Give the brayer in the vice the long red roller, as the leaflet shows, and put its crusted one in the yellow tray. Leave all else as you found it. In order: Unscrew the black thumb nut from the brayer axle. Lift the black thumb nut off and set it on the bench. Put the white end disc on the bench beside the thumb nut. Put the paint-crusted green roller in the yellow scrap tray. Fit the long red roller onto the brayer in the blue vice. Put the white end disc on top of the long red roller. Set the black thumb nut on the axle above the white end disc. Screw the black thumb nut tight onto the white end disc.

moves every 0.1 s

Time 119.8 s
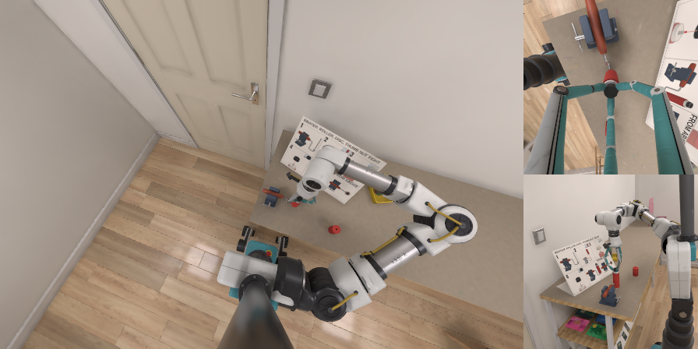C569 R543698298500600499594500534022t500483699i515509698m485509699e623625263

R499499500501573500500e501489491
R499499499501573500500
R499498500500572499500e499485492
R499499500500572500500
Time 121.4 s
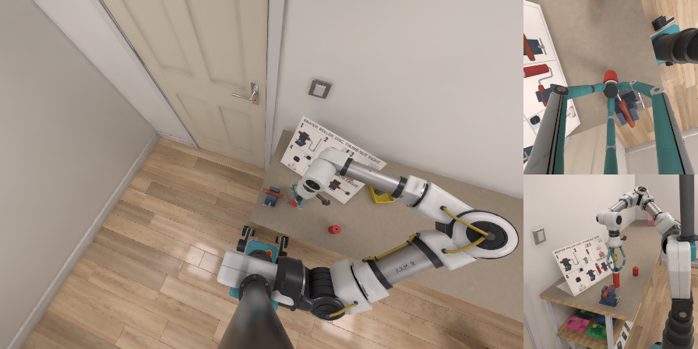C569 R543699298500600500401500483022t500483698i516508698m485509699e618605256

R498498499500569500500
R499498499500550500500
hold
R499498500500511500500
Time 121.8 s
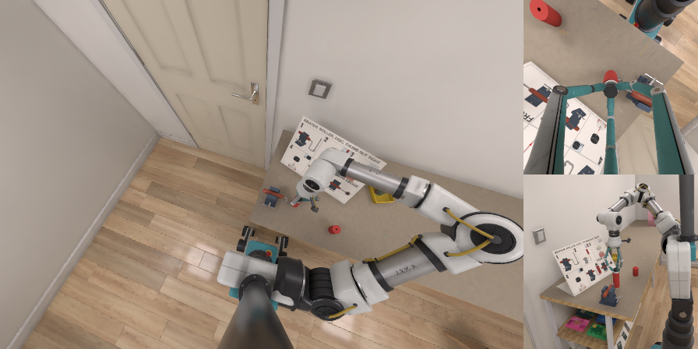C569 R543699298500600500406500535022t500483698i515509698m485508699e615600254

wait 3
Rt500506499i492496498m507495498
Rt500501500i499500500m500500501
Rt500499500i501500500m499500500
R498499499t500499499i501501499m499500499
Rt500498499i501501499m498501499
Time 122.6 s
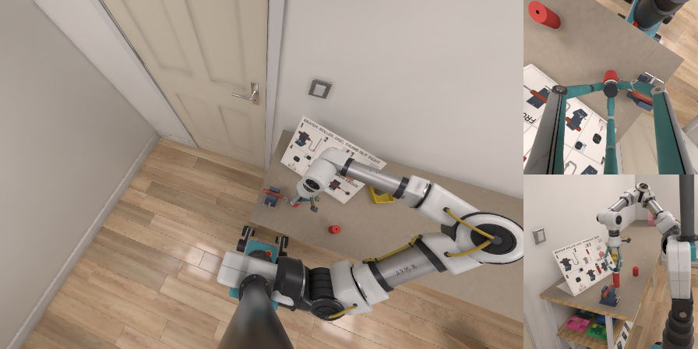C569 R543698298500600500407500537027t500480698i518510698m484509699e615600254

Ri501501500
R499499499500488500500t500499500e503504499
R499499499500467500500t500499501m498501501
R499499499500448500500t500498501i501501501
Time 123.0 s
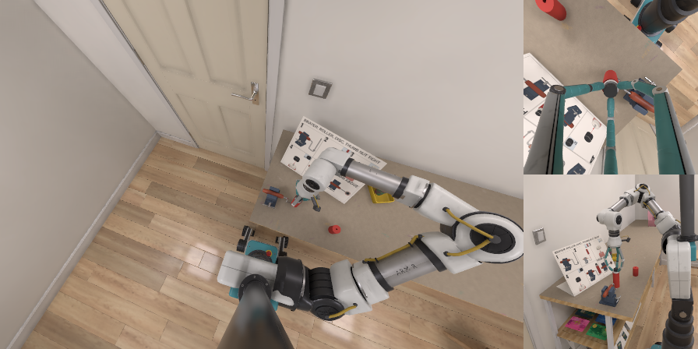C569 R543698298500600500401500517030t500478699i519510699m481511699e616601254

R499499499500437500500m498501501e509519505
R499499500500433499500
R499499499500432499500
R499499499500432500500e508519505
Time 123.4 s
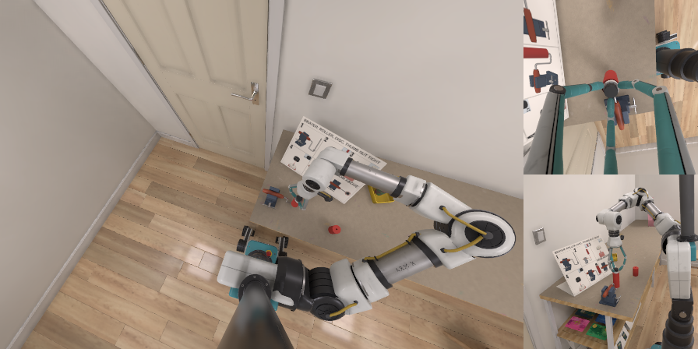C569 R543698298500600500417500445033t500477699i520511699m480511700e618606256

R499499499500432500500i501500500
R499499499500431500500
R498499499500431500500e508518504
R498499500500431500500
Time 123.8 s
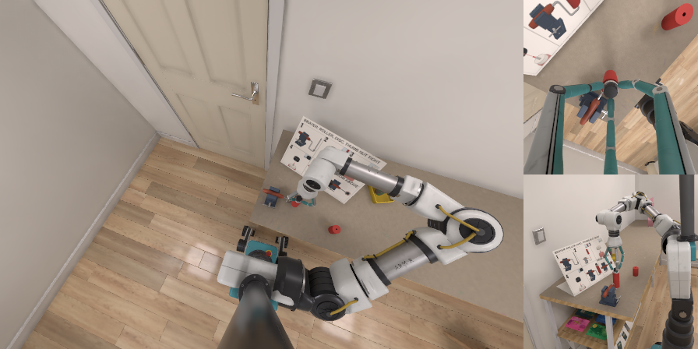C569 R543698298500600500480500402033t500477699i521511699m480511700e621612258

R498499500501431500500e507516502
R499499499501431500500
R499499499500431500500e506515502
R499499499500432500500
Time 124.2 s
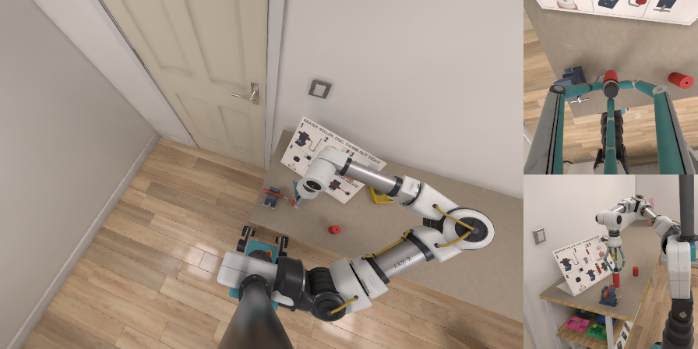C569 R543698298500600500548500412033t500477699i521511699m480511700e622617260

R499499499500432500500
R499499499500443500500e506514501
R499499499500464500500
hold
